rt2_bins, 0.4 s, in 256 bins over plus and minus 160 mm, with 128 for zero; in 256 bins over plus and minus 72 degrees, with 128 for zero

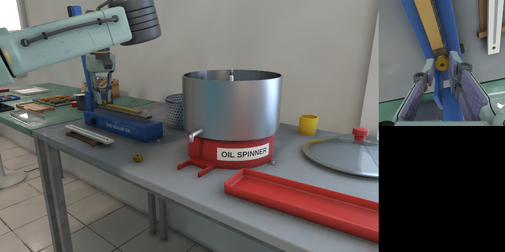R 699 267 864, 3 11 -99, -96 28 0, 22. Base. Camera 146 -601 1048, 73 63 -29, 65 -76 -2

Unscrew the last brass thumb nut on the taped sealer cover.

0 129 129 128 128 128 216 254 128 128 128
